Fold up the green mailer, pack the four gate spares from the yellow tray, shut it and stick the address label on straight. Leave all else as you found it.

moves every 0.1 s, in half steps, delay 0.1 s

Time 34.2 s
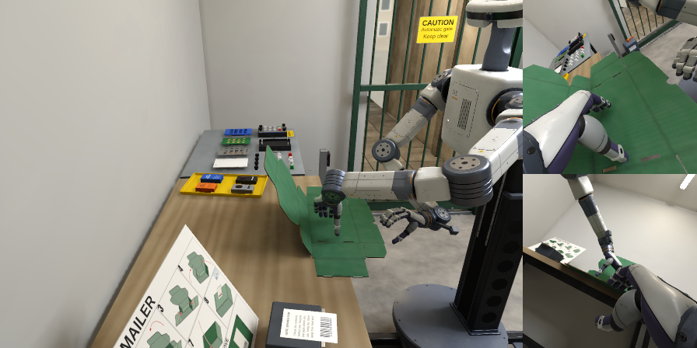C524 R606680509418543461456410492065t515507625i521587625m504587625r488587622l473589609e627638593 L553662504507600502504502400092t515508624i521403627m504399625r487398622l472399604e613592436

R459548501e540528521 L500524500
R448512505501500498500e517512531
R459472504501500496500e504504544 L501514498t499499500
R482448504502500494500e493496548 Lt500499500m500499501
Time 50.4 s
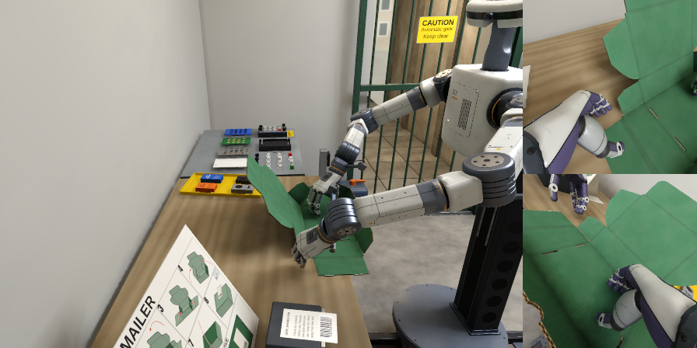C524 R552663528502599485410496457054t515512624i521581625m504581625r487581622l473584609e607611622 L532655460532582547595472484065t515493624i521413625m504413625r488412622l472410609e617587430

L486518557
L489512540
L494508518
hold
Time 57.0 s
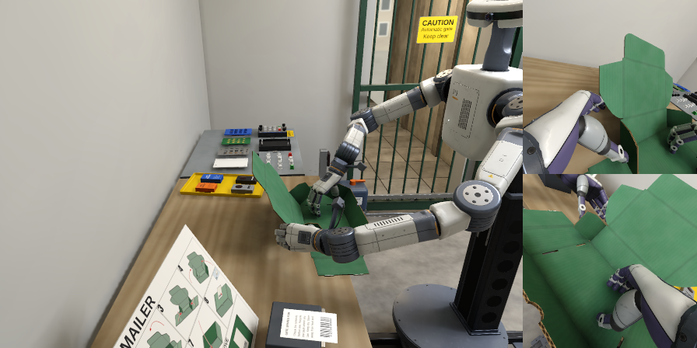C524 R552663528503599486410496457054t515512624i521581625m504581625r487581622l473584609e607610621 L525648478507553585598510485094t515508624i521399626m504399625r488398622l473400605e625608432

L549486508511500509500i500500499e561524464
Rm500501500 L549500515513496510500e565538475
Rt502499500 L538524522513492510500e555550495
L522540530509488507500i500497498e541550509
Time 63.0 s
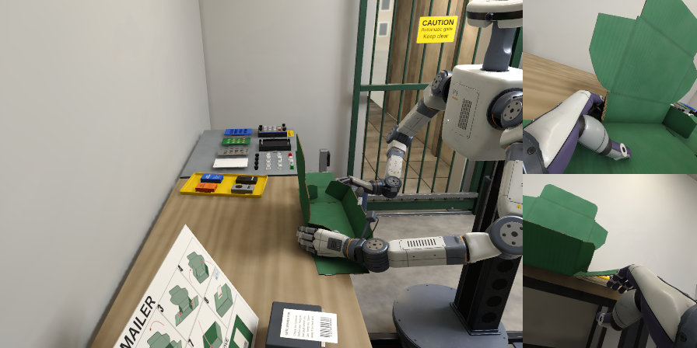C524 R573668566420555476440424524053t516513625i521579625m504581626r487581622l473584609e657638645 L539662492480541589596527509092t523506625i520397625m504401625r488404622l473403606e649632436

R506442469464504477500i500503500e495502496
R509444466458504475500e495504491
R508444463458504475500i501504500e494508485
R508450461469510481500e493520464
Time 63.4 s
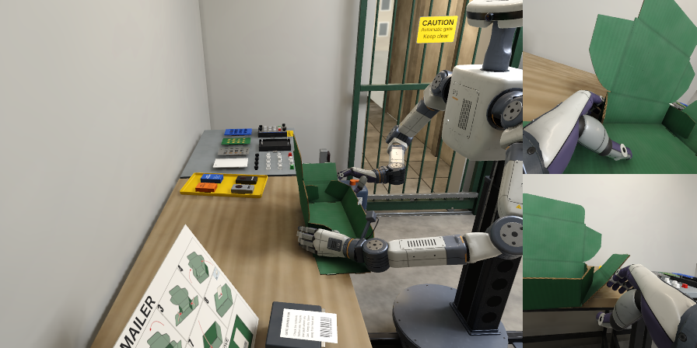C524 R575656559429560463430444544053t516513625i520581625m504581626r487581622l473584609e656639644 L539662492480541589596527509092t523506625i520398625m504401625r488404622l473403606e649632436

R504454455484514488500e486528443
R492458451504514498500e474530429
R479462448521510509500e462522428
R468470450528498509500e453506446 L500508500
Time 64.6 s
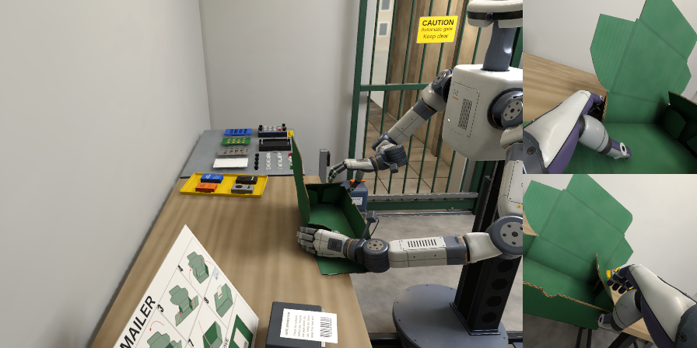C524 R567647543449586506414449509054t515513624i521584626m504580625r487579622l473581609e631638617 L539662492479541589596528510090t522504625i520397625m504401625r488404622l473403606e649632436

R493518492556508480500
R492508497545502472500t500506500i501495500m500497500r500498500l500498500e460478451
R492500504532496459500i501495500r500497500l500497500e463474469
R491494508518490448500t499503500l500497500e468474480
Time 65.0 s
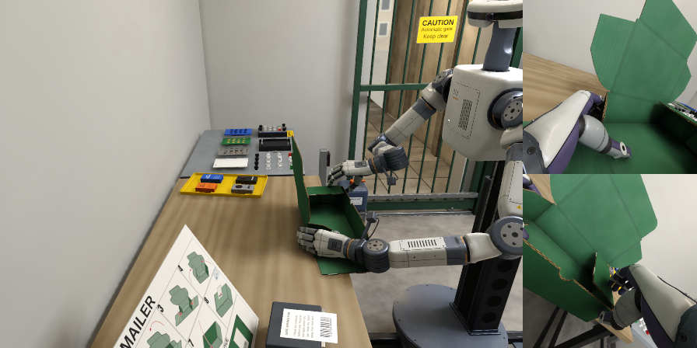C524 R566647543465587534407464497046t516519624i521582625m504577625r487576622l472578609e623634607 L539662492479540589596528510090t522504625i520397625m504401625r488404622l473403606e649632436

R493492509511486443500m500498500r500497499l500497500
R490492513507474445500t499500500m500499500
R489496514504464450500t500495500i500497500m500503500r500501500l500501500
R486498515501458453500t500492500i500499500m500506500r500508500l500507500
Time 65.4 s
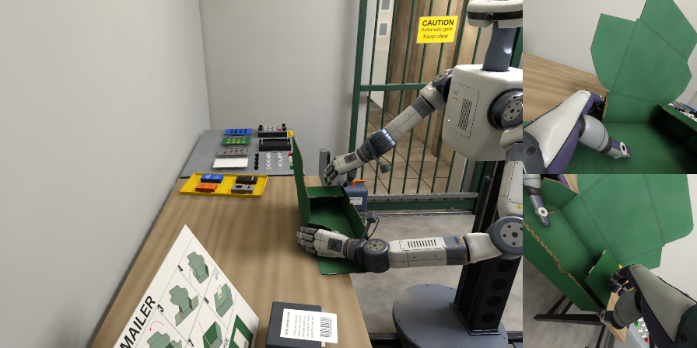C524 R565644544491593536402498479045t515519624i520582625m504576625r487574621l472576609e618629606 L539662492479541589596528509090t522504625i520397625m504401625r488404622l473403606e649632436

R486498515500460457500i501499501e468460531
R491502511501474470500l500506500e474464528
Ri502498501e486480515
hold
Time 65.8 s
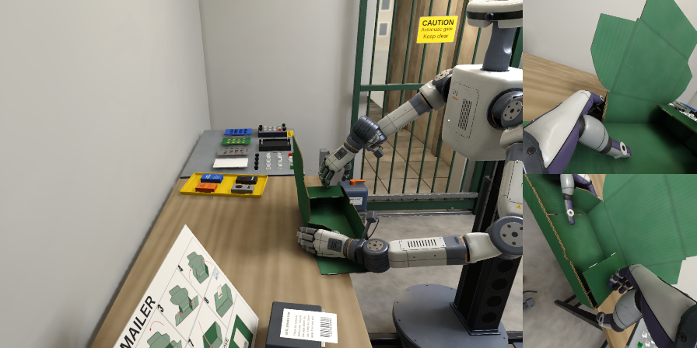C524 R564643546502594535410517460054t515512624i520582626m504581625r487582621l472584609e613623610 L539662492479541589596528509090t523504625i520397625m504401625r488404622l473403606e649632436

hold
hold
R491510508499480492500t500506501i500495500m500495501r500495500l500496500e495488526
R483510515495458486500e494480544
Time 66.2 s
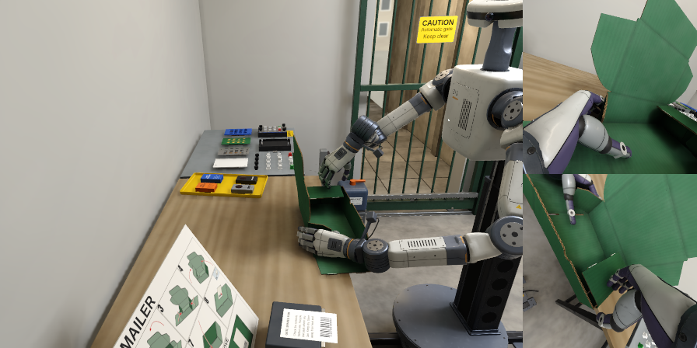C524 R563643546502594535412518456052t515513624i521580626m504580625r487581621l472583609e612622612 L539662492480541589596528509090t522504625i521397625m504401625r488404622l473402606e649632436

R478510518494446485500t500505500i500495500m500495500r500495500l500496500
R477512520492442484500t500503499m500499499r500497500l500496500
R475514516491444485500t501512498i500494499m500496499
R472518516487444487500t501520496i500490498m500494499
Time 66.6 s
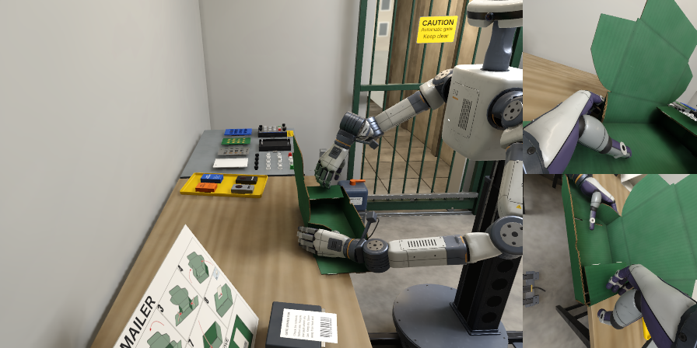C524 R559643548498595530437522425039t515521624i521574625m504576625r487576621l472578609e612618620 L539662492479541589596528509090t523504625i521397625m504401625r488404622l473402606e649632436

R469524514484446488500t501519496i500490498m500494499
R468530515483446489500t499491501i500504501m500501500
R467536513480446490500i500509502m500504501
R466542511477448490500i500514503m500506502
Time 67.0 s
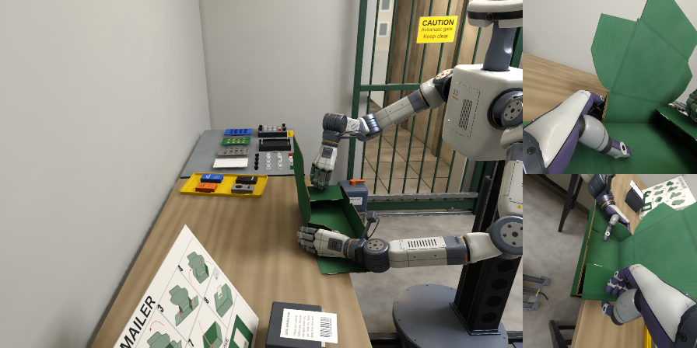C524 R554646548495599516472514405029t515525623i521568624m504570623r487575621l472577609e612617623 L539662492479541589596528509090t522504625i521397625m504401625r488404622l473402606e649632436

R463552509471452488500t500494501i500512502m500506503
R464560507471458488500i500502501m499508504
R471556495477474490500i500497500m499505503
R481548482485490496500m500501501
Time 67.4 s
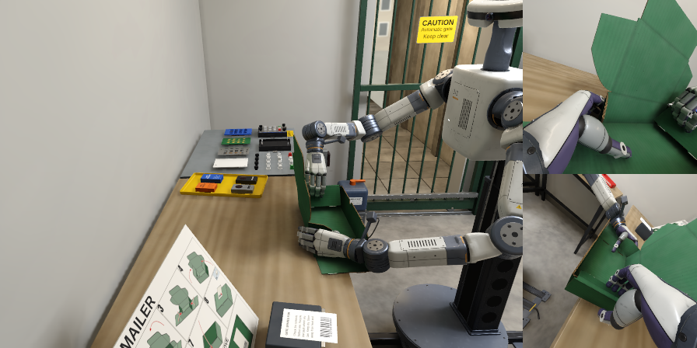C524 R547654547499600496501496400044t515519624i521577626m504578626r487575621l472577609e611617618 L539662492480541589596528509090t523504625i521398625m504401625r488404622l473402606e649632436

R491552485i500497499m500499500
R498556496i500497499m500498500
R499542504m500497499
Ri500497500m500497499
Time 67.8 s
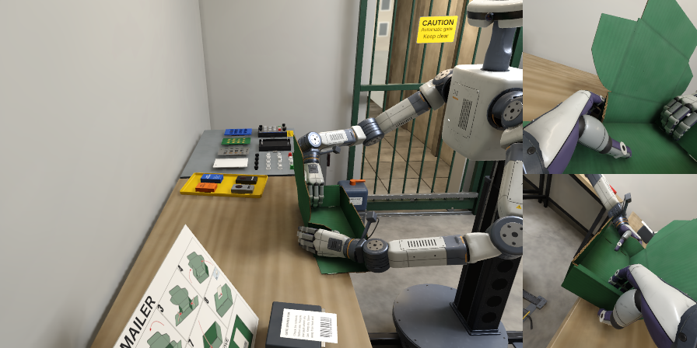C524 R546663545500600493502493400042t515519624i521575625m504577626r487575621l472577609e612620614 L539662492480541589596528509090t523504625i521398625m504401625r488404622l473402606e649632436

hold
hold
Rm500498500
Rt500505500i499500500m500494500r500495500l500496500
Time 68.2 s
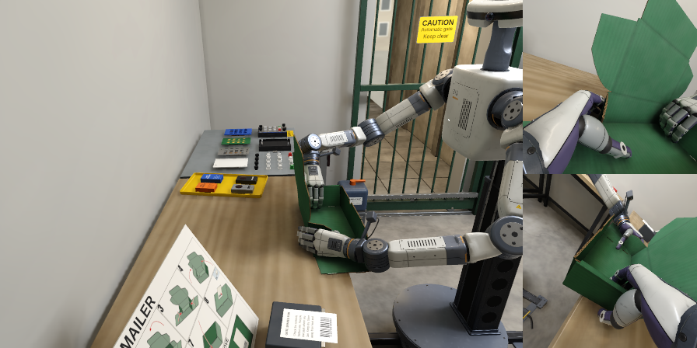C524 R546663545499600493502493400040t515519624i521574625m504575626r487575621l472577609e612620614 L539662492480541589596528509090t523504625i521398625m504401625r488404622l473402606e649632436

R498502503i500501500
R498502506m500500499r500495500l500496500
R498500509498500499500t500504500r500495500l500495500
R498500509t500504500r501500500l500495500
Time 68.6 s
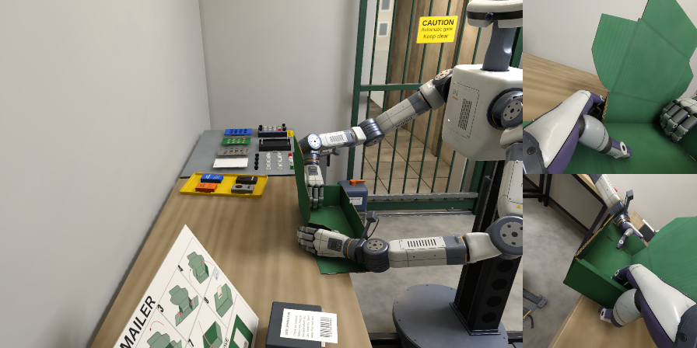C524 R546663546500600493502493400035t515524624i521575625m504574625r487571622l472572609e612620615 L539662492480541589596528509090t523504625i521398625m504401625r488404622l473402606e649632436

R497500508l500495500
R497500508t500504500r500500499l500495500 Lt492502499
R497500508t500504500l500499500
R499500507
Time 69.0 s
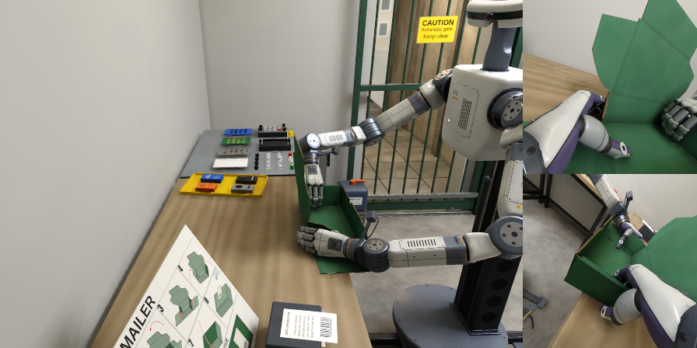C524 R546663547500600493502493400031t515529624i521575625m504574625r487572621l472569610e612620615 L539662493480541589596528509090t523504625i521398626m504401625r488404622l473402606e649632436

R498500509t500504500
R499498507r501500500
R498494506t499503500r501500500
R498492503t499503500m500501500 Lt493503500m500498500r500494500l499497498
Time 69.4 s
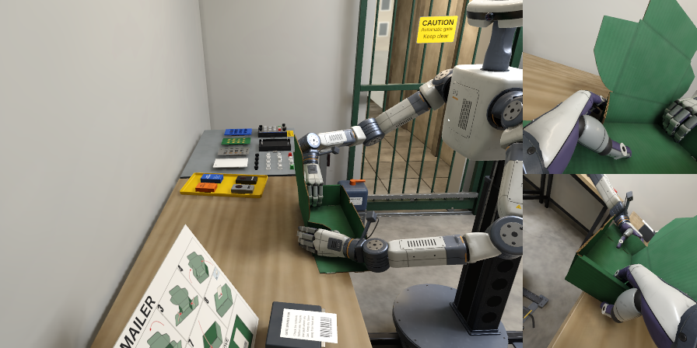C524 R546663548500600493502493400027t515532624i521575625m504574625r488573622l472570610e612620616 L539662493480541589596528509089t523504625i521399626m504401625r488404622l473402606e649632436

R498490503t500503500 Li500499500
R499490502t500503500r499500500
R499490502t500504500 Lt492502499r500499500
R497492500t500504498i500497499m500499500l500502500 Lt491505499i500501500l499500500
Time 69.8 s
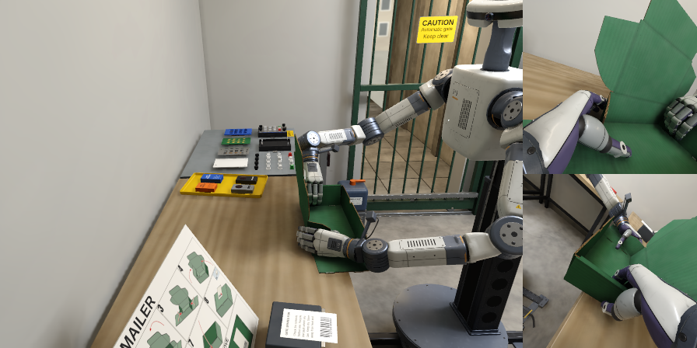C524 R546661549500600493502493400026t515535625i521575625m504575625r487574622l472570610e612620617 L539662493480541589596527509090t523503626i521398625m504399625r488398622l473399604e649632436

Rt502517493i500490498m500495499r500498500 Lt489506498i500501500
Rt503528486i499484496m500492498r500496499 Lt488507498
Rt504530485i499483496m501491498r501495499 Lt486507498l499501501
Ri499483496l500499499 Lt485507497l500502501
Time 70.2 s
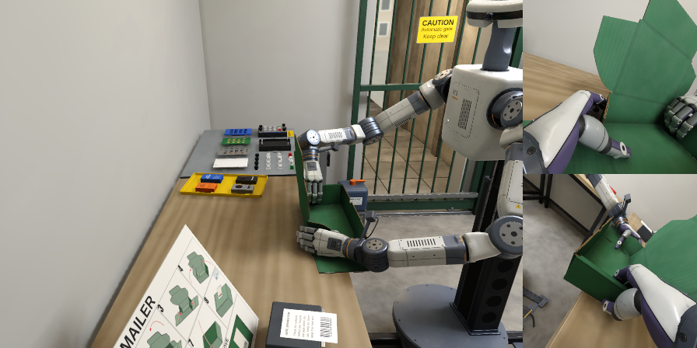C524 R546661549500600493502493400018t515539623i521572625m504573624r487572621l472572610e612619617 L539662493480541589596527509090t522504625i521399626m504399625r488398622l472400604e649632436

Rr500495499 Lt484508497l500501501
Ri500485496l500498500 Lt484508497
Ri500485496m500494498r500496500l500498500 Lt483508496
Lt483508496l500499499
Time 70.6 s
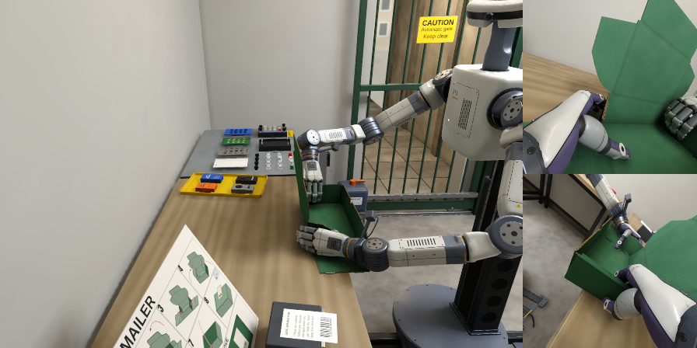C524 R546661549500600492502492400012t516542622i521568624m505569624r487569621l472570609e612619617 L539661493480540589596527509092t520506625i521399625m504399625r488398622l472400605e649631436

Rt503526487 Lt482508496
Rm500496499r500496499 Lt481508495l500498499
Rm500496499
Rm500495499r500496499l500499500 Lt481508495
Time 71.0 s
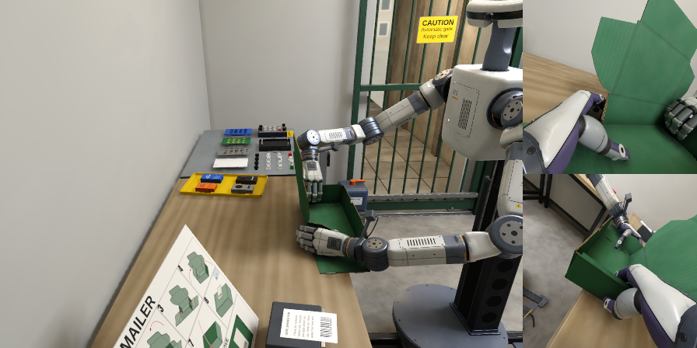C524 R546661549500600493501493400009t515543622i521566624m504568623r488567621l473569609e612619617 L539661493480540589596527509093t518507624i521399625m504399625r488398622l472398604e649631436

Rt503525487l500498500 Lt480508495
Ri499488497
Rr500497500 Lt480508495
Lt479508494
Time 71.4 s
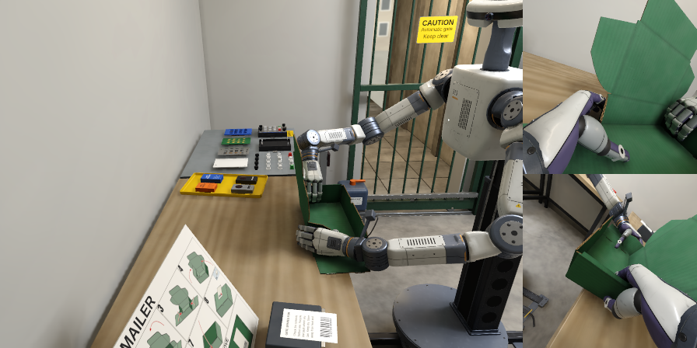C524 R546661550500600493501493400006t515544622i521564624m504566623r487566621l473567609e612619617 L539661493480540589596526509093t517507624i521399625m504399625r488398622l472399604e649631435

Rt504524488i499489497m500497499r500497499l500499500 Lt480508494
R499498494r501496499 Lt479508494
R500494497i500488496m500496499
R498494499t504524488i500488496l500498500 Lt479508494
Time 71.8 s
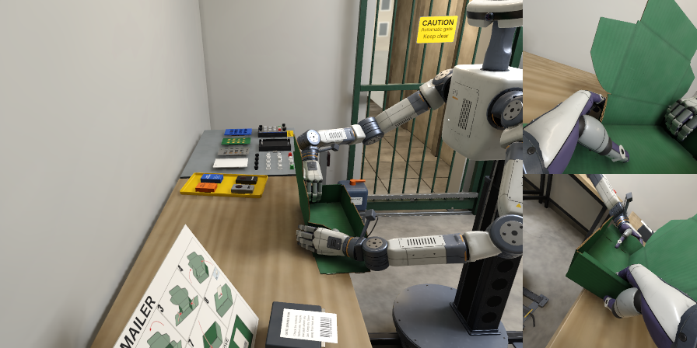C524 R546660550500600493502493400004t515545622i521564624m504565623r488565621l473567609e612619617 L539661493480540589596526509094t517508624i521399625m504399625r488398622l472399604e649631435

R499494502r500496499 Lt478508493
Rt503524488m500496499
R497496500i499487496m500495499 Lt477507493
Lt476506493
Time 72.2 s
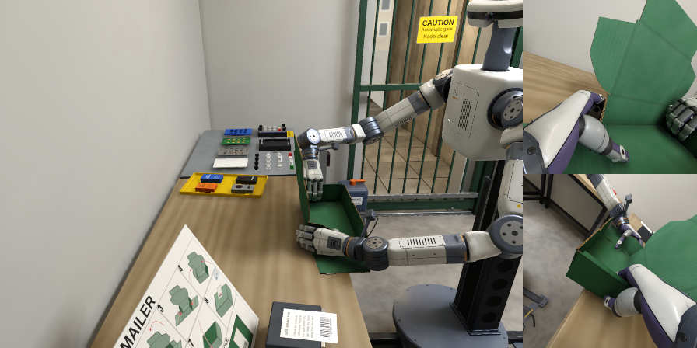C524 R546660550500600493502493400004t516546622i521565624m504565624r488565621l472567609e612619618 L539661493480540590596526509094t517508624i521399625m504399625r488398622l472399604e649631435

Ri499486495 Lt479507494
Lt481507495
Lt482507495
Lt482507495
Lt480506495
R497502500t502517492i500489497m500496499l501498500 Lt480506495
R497510500t501511496i500493498m500498499r500497499 Lt481506495
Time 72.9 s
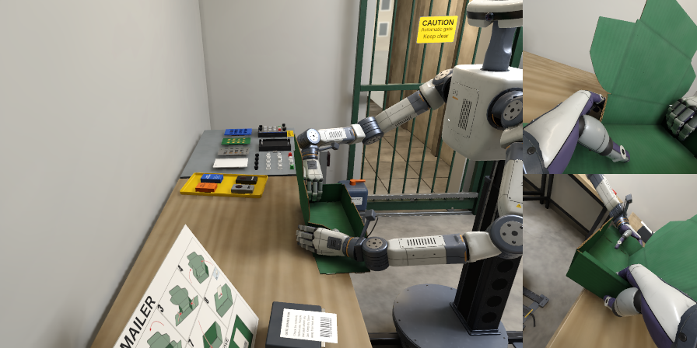C524 R546660550500600493502493400004t515546622i521564624m504565624r488565621l472567609e612619618 L539661493480540589596526509093t518507624i521399625m504399625r488398622l472399604e649631435

R499516502t500506498i500495499m500499500 Lt482505496
R499520502t500505498i500497499m500501500r500498499
R500520500t500504499i500498500l500499500 Lt483504496
R500524500t500503499i500499500r500499500 Lt484504497
